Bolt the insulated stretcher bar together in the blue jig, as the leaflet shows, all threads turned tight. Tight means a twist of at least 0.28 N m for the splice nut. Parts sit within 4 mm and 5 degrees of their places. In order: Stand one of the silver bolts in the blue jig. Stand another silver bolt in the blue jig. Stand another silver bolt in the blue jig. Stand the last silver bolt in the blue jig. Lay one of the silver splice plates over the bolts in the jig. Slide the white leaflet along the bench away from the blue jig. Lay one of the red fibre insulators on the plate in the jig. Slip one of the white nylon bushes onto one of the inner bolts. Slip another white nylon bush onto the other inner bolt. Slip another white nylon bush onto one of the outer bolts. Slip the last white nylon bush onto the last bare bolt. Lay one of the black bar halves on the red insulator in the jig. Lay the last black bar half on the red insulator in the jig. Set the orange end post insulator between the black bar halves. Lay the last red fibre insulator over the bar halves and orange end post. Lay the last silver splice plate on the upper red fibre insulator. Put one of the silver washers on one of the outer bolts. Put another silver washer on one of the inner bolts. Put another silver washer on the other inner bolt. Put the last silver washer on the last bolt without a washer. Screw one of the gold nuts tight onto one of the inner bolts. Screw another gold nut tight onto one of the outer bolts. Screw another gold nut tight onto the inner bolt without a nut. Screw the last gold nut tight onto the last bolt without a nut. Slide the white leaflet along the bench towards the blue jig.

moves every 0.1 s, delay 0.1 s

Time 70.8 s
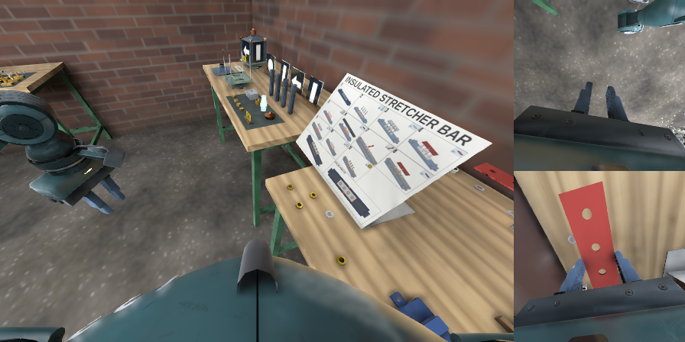C546 R671587317500600502406500467055e634540251 L417586305500600500481500402026e368540250 E500546

B477500427
B476499424
B476499425
B478500428
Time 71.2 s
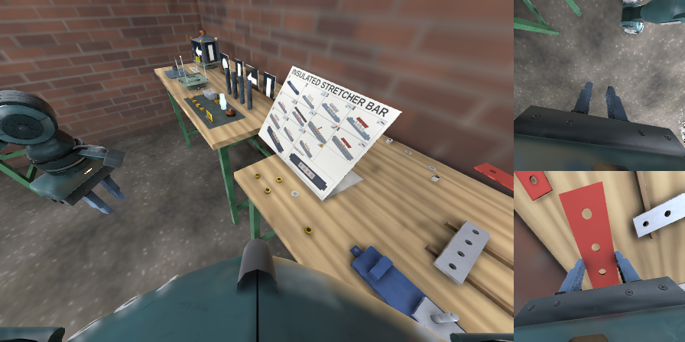C546 R671587317500600502406500467055e635540246 L417586305500600500481500402026e368540253 E500546

B479500432
B481500440
B484499450
B487499459
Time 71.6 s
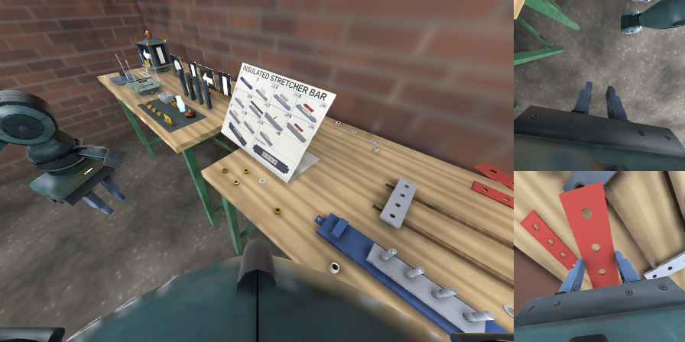C546 R671587317500600502406500467055e634540251 L417586305500600500481500402026e367540251 E500546

B491499470
B495500484
B499499493
B503496490
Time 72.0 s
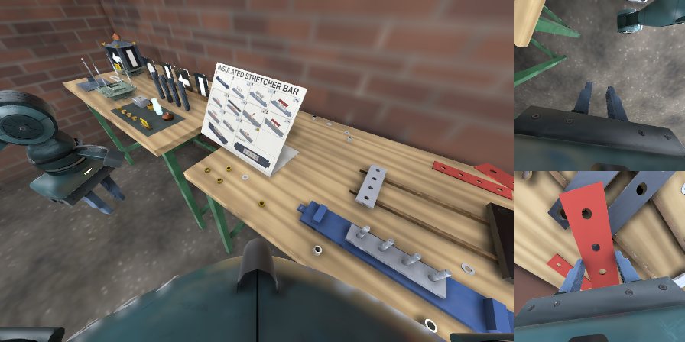C546 R671586317500600502406500466055e634540251 L417586305500600500481500402026e368540250 E500546

B506491478
B508486464
B510482452
B512478442
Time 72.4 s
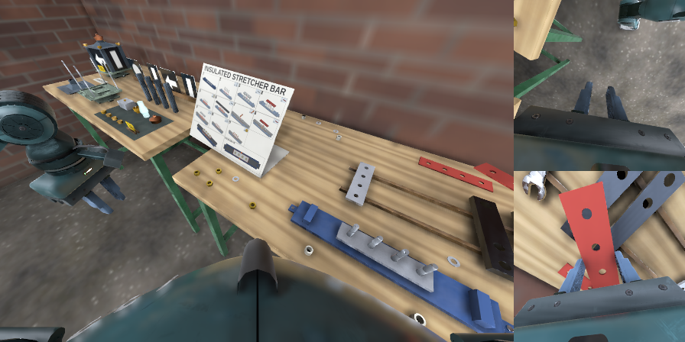C546 R671586317500600502406501467055e634540251 L417586305500600500481500402026e368540250 E500546

B514475434
B515473430
B516471426
B516471425
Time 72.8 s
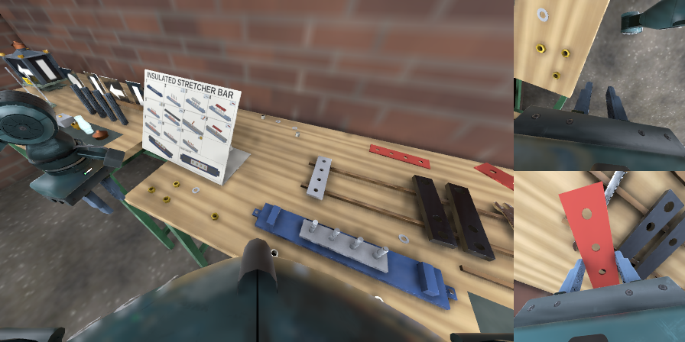C546 R671587317500600502406500467055e637540248 L417586305500600500481500402026e370540255 E500546

B515471425
B514472430
B514475436
B513478442
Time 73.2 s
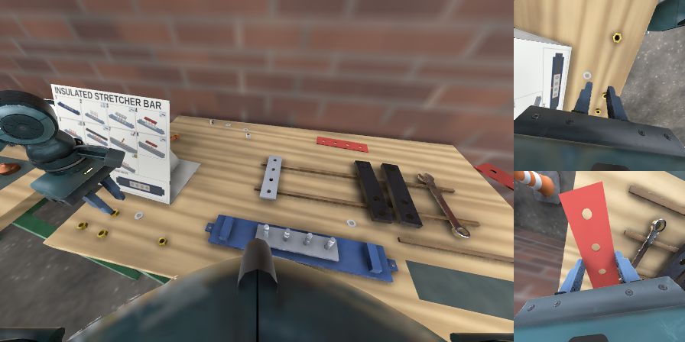C546 R671587317500600502406500467055e634540251 L417586305500600500481500402026e367540250 E500546

B510482452
B507487465
B505491476
B503496489
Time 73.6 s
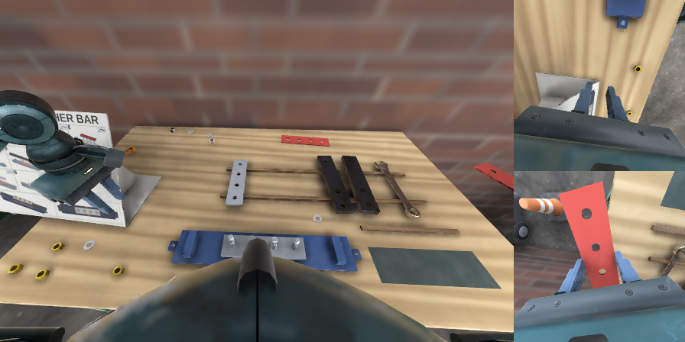C546 R671587317500600502406500467055e634540251 L417586305500600500481500402026e367540250 E500546

hold
hold
hold
L501500500
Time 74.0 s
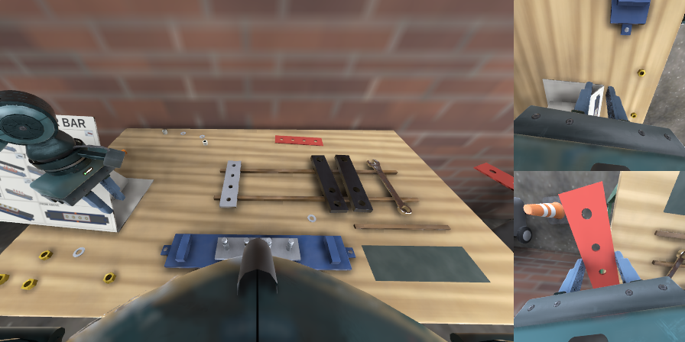C546 R671586317500600502406500466055e634540251 L417586305500600500481500402026e368540250 E500546

hold
hold
R486500499500497500500 L509501510500503502514
R470501498500494500500 L520502522501506503500
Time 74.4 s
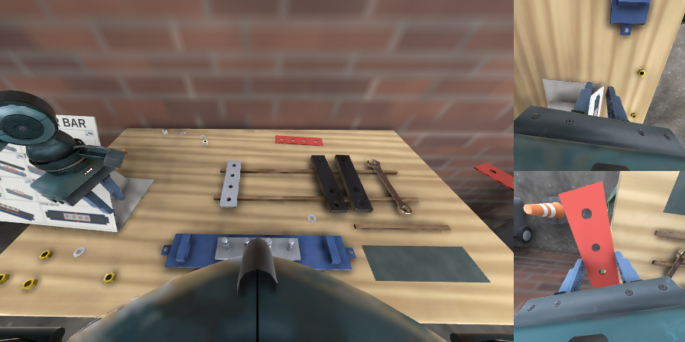C546 R669586317500600502406501465055e635540249 L419586307499600500479500402031e368540253 E500546

R457501497500491500500 L528504533502509505500
R449501495500489501500 L532504539502510506500
R444501494500489501500 L534504543502511506500
R443502495500489501500 L532504544503512506500
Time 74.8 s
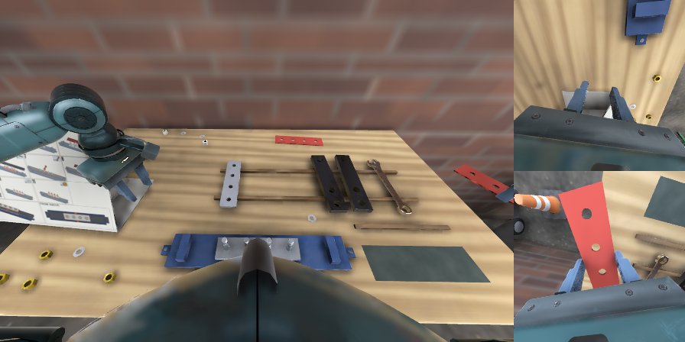C546 R651587315500600502412501453055e636538239 L430587321492600502467499406040e378544277 E500546

R443501496500488501500 L530504546503513506500
R443501495500488501500 L528505549504513506500e535497539
R445501495500489501500 L524505550504512505500e536496534
R444501495499489501500 L521504553505512505500
